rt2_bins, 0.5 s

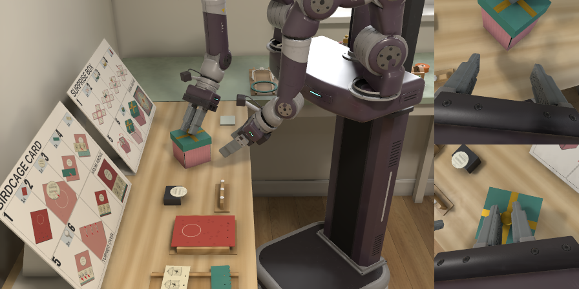R 448 -120 902, 59 24 -77, 38 -92 0, 20. L 365 -23 877, 45 -57 -69, -79 -62 0, 80. Base. Camera 947 994 1592, -40 -75 -52, -88 48 -3

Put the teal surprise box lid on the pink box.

0 128 128 130 128 128 128 255 128 128 128 128 128 128 38 128 128 128
